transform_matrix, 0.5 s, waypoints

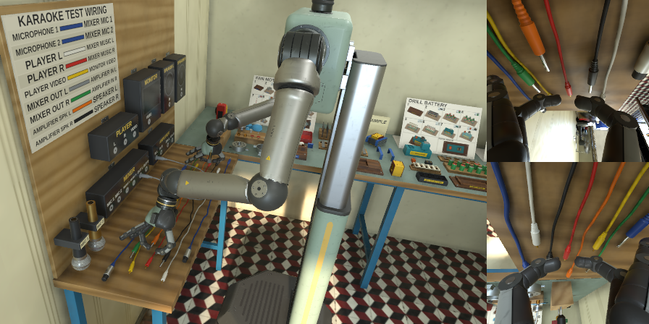R 442 -211 35, 19 -37 -91, 95 31 7, 19, tips 0 -19 129, 23 103 129, 0 17 131, -23 103 129. L 416 405 34, 10 44 -89, -98 18 -2, 18, tips 0 19 129, 23 -99 132, 0 -17 130, -23 -103 129. Base. Camera 12 1140 821, 17 -86 -48, -97 -24 9
right matrix: -0.257 0.948 0.187 0.442 0.875 0.310 -0.371 -0.211 -0.410 0.068 -0.909 0.035; gripper: 0.019; thumb: 0.000 -0.019 0.129; index: 0.023 0.103 0.129; middle: 0.000 0.017 0.131; ring: -0.023 0.103 0.129
left matrix: -0.149 -0.984 0.102 0.416 -0.882 0.178 0.436 0.405 -0.447 -0.025 -0.894 0.034; gripper: 0.018; thumb: 0.000 0.019 0.129; index: 0.023 -0.099 0.132; middle: 0.000 -0.017 0.130; ring: -0.023 -0.103 0.129
base: 0.000 0.000 0.000

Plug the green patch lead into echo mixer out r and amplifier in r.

right matrix: -0.247 0.951 0.188 0.443 0.877 0.302 -0.373 -0.212 -0.411 0.073 -0.909 0.032; thumb: 0.000 -0.020 0.129; middle: 0.000 0.018 0.131
left matrix: -0.145 -0.984 0.102 0.417 -0.884 0.175 0.433 0.406 -0.444 -0.028 -0.896 0.030; gripper: 0.019; index: 0.023 -0.103 0.129
